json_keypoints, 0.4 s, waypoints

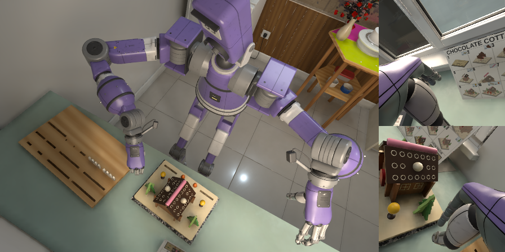R 458 -110 104, -4 4 -100, 82 57 -1, 4, tips 15 33 125, 16 61 126, 6 43 74, -10 40 66. L 463 399 396, 0 0 -100, -86 -50 0, 96, tips 15 12 123, 21 -106 124, 4 -106 125, -13 -107 122. Base. Camera 802 145 1057, -55 -16 -82, -47 87 14
{"right": {"points": [462.1, -115.1, 223.5, 447.9, -117.3, 103.7, 467.8, -103.5, 103.6], "thumb": [15.1, 32.9, 124.7], "index": [16.0, 60.8, 125.9], "middle": [6.1, 43.5, 74.3], "ring": [-9.9, 40.5, 66.2]}, "left": {"points": [462.9, 399.7, 515.9, 413.0, 370.1, 395.9, 513.3, 428.4, 396.0], "thumb": [15.1, 12.0, 123.1], "index": [21.1, -105.7, 124.2], "middle": [4.0, -106.2, 125.3], "ring": [-12.5, -106.9, 121.5]}, "base": [0.0, 0.0, 0.000]}

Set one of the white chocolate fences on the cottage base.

{"right": {"points": [497.4, -191.5, 203.3, 481.9, -175.7, 84.7, 506.1, -171.4, 84.6], "thumb": [15.2, 32.6, 124.7], "index": [15.9, 61.1, 125.9], "middle": [6.1, 43.5, 74.7], "ring": [-9.9, 40.6, 65.8]}, "left": {"points": [462.9, 399.5, 515.8, 413.0, 370.1, 395.8, 513.3, 428.3, 395.9]}}
